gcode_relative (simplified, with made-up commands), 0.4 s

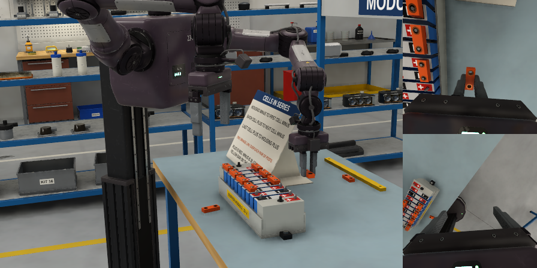R 455 -379 365, 0 0 -100, 0 -100 0, 110. L 496 115 114, 0 0 -100, 69 73 0, 19. Base. Camera 1059 -1394 638, -51 82 -24, 85 52 -3

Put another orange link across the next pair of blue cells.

T1 G91 G1 X0.2 Y-0.8 Z-0.3 A0.1 B0.0 C0.0 S110.0
T2 G91 G1 X-25.1 Y-94.6 Z13.9 A0.0 B0.0 C0.0 S0.0
